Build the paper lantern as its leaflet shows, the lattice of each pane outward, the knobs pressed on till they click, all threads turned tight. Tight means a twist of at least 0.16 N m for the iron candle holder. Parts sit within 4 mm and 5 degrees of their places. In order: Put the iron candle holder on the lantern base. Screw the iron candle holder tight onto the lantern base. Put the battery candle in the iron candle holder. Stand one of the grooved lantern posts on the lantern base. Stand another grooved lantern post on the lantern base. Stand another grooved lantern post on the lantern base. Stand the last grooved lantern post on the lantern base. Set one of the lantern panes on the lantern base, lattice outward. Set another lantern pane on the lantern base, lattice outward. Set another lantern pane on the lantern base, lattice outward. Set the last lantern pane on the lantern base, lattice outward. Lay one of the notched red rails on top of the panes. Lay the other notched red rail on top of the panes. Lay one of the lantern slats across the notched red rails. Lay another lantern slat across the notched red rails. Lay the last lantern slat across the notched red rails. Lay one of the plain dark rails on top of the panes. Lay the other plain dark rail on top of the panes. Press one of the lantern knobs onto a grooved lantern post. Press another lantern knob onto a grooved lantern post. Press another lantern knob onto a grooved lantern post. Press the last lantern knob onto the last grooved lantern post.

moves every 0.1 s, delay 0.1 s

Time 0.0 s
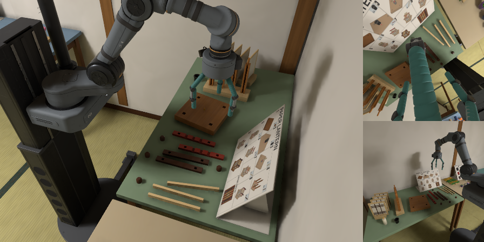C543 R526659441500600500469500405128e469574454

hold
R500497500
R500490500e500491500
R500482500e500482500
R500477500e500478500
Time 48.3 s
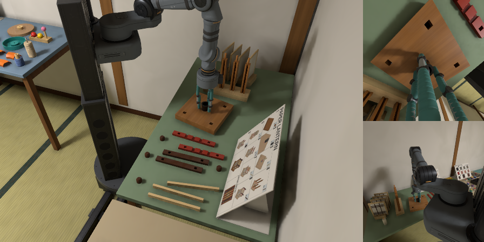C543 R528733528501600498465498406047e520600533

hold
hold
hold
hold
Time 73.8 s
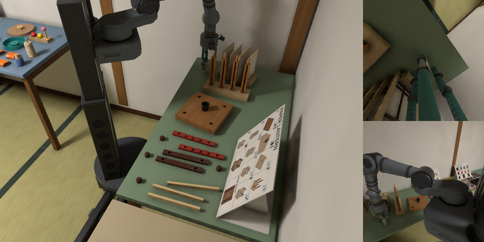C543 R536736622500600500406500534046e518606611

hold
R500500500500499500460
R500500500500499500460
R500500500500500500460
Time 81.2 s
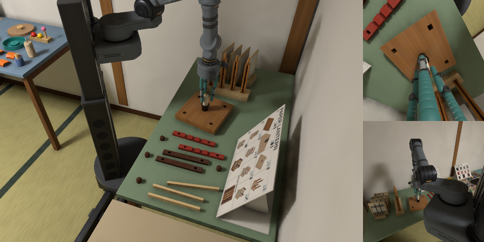C543 R528715528500600500406500534039e513583536

R500487500
R500496500
hold
hold
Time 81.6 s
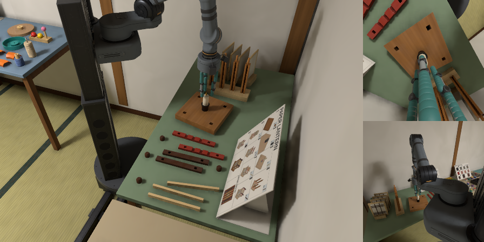C543 R528711528500600500406500534039e512580537

hold
hold
R500495500e500495500
R500487500e500487500
R500479500e500480500
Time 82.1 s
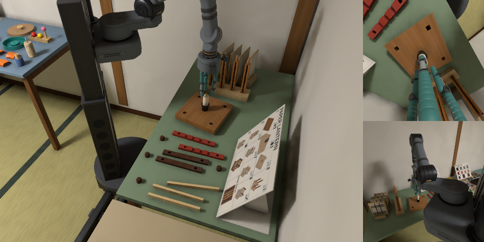C543 R528708528500600500406500534039e512578537

R500475500e499476501
R500474500e498475501
R500477500e499478500
R500482500e500482500
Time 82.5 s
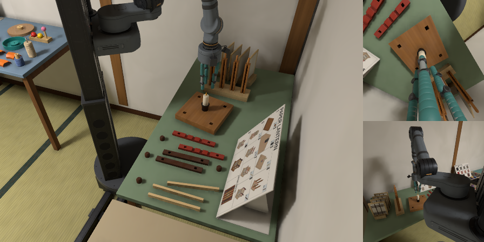C543 R528697528500600500406500534039e511567537

R500490500e504488498
hold
hold
hold
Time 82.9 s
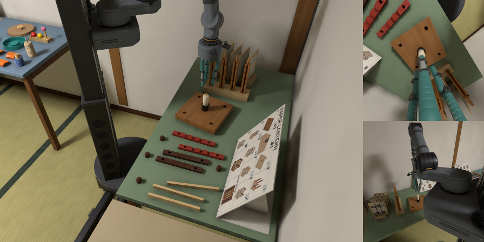C543 R528695528500600500406500534039e512564537

hold
R500499500
R503496504500494500500
R507491513500484500500
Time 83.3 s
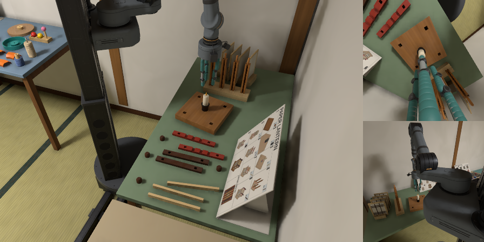C543 R528694528500600500405500531039e512564537

R512484524500472500496
R518477534500460500500
R521473540500453500496
R522471541500450500500
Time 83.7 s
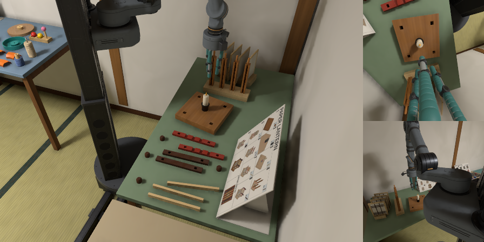C543 R535685541500600500403500477033e511557550

R522471541500450500500
R522471541501450500497
R522472540501450500495
R520475537501450500500
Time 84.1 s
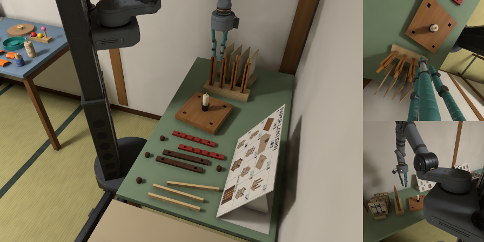C543 R545672559500600499444500417028e508552562

R518481533501450500500
R516486528501450500500
R513493523501450501500
R510499519500450500500
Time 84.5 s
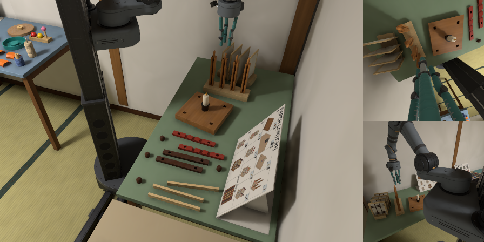C543 R551666571500600500516500401028e509551568

R507507515500452500497
R506514513501453500500
R505521510501464500500
R503527505501481500500
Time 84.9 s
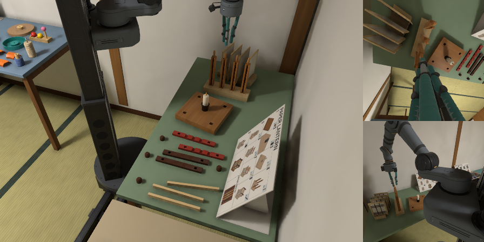C543 R554672577500600500573500432025e513556570

R501523502500493500500
R500512500
hold
hold
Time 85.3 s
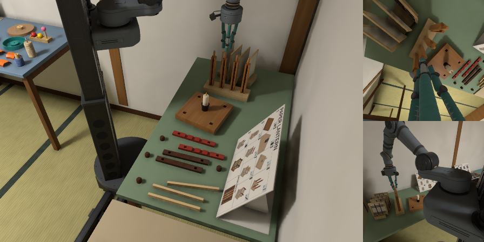C543 R554678577499600500577500436025e516559571

hold
hold
R499508499501500499500
R499516498
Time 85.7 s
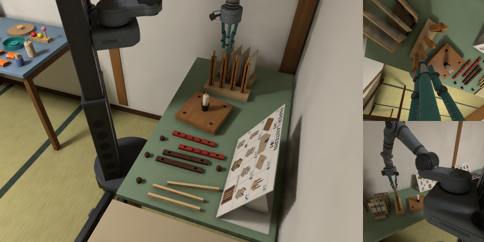C543 R554679577500600500577500436025e517559571

R499522498
R500523499
R500521500
R501517500
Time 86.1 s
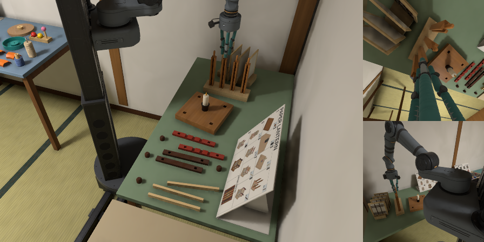C543 R554689577500600500577500436025e521565571

R500510500
hold
hold
R500499500500500500475
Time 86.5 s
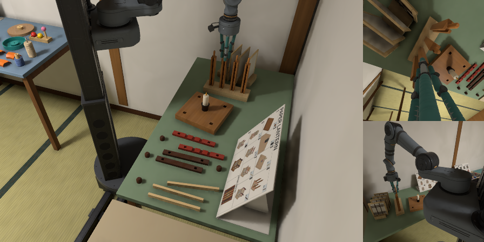C543 R554691576500600501577500436025e522567571

hold
R501500500
hold
hold
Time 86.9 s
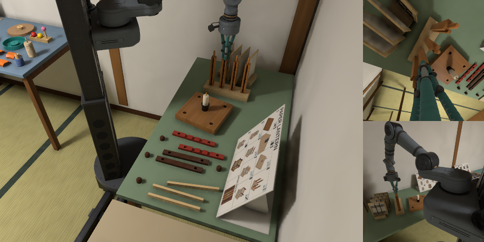C543 R554691577500600501577500436009e523567571

hold
hold
hold
hold
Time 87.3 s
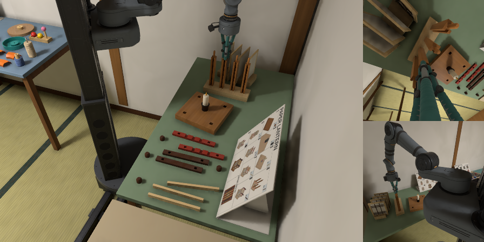C543 R554691576500600500577500436008e523567571

hold
R500489500
R499477500
R498468498500503500500
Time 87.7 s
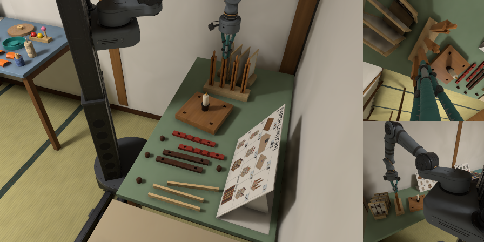C543 R554686577501600501577500436008e520563571

R495465496500509500500
R489464488500524501500
R483465481500539501500
R479471476500547501500
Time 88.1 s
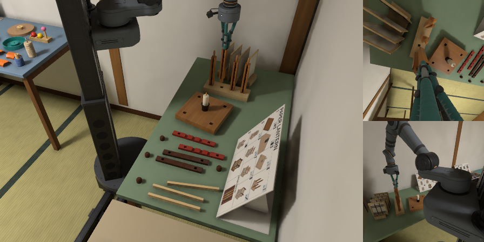C543 R550671572501600501552500414008e510552567

R476477474500549501500
R474483472500549501500
R472487471500548501500
R470490468500548501500
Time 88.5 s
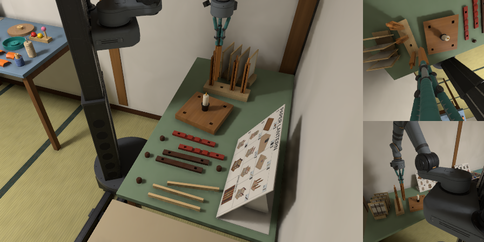C543 R539663560501600501482501402008e498544561

R468492466500549502500
R467495465500549502500
R467498464499548501500
R467501465499548501500
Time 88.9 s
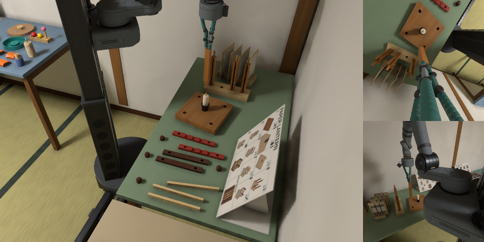C543 R525660545501600501421502438008e488540555

R468503467499549502500
R470507469500549502500
R473510471499548501500e495504492
R475514473499548501500e497509496
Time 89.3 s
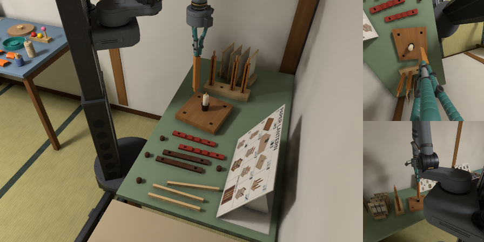C543 R512663532501600501400501506008e484540550

R476518477499548501500e500512491
R478526479499547501500e504516482
R482533479499543501500e509519474
R489534486499527501500
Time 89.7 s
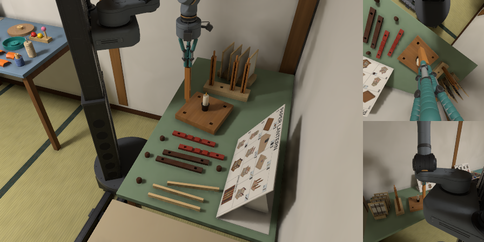C543 R503673523500600501427499568008e485546542

R496529494499511501500
R499517499499503500500
hold
hold
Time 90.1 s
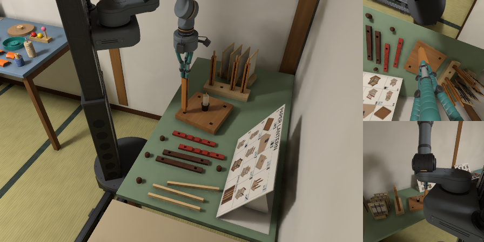C543 R502681522500600500435500576008e489551537

R500500500
hold
R501503499
R500504498
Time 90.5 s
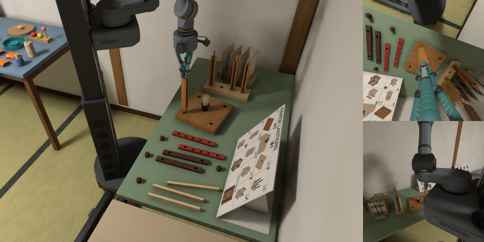C543 R502682521500600500435500576008e489552536

R500505498500501500500
R500505499
R500506500
R500505501
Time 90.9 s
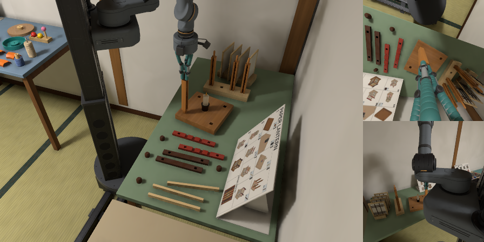C543 R502684521500600500435500576008e490554535

R500505500
R500505500
R500506500
R500506500
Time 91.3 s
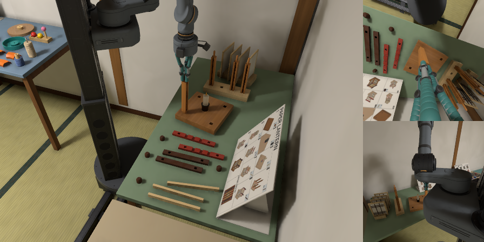C543 R502686521500600500435500576008e491555533

R500505500
R500505500
R500505500e500506501
R500505500e498505503
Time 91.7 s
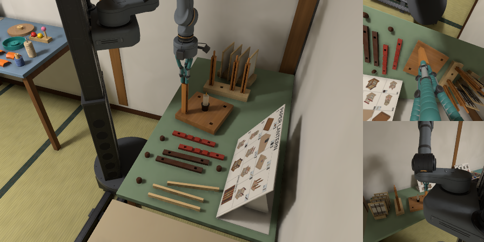C543 R502689521500600500435500576008e492558533

hold
R500500500
hold
hold
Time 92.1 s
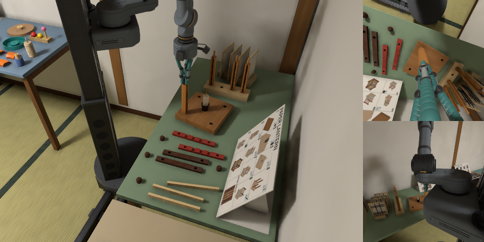C543 R502689521500600500435500576008e492558533

hold
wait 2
R500500500500500500514
hold
hold
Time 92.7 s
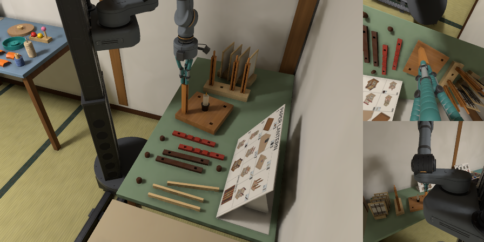C543 R502689521500600500435500576010e492558533

hold
hold
hold
R500489500
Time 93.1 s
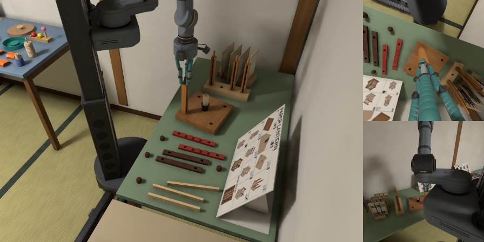C543 R502689521500600500435500576022e492558533

R500477500
R500468501500498500500
R501466505500493500500
R508464514500477500500
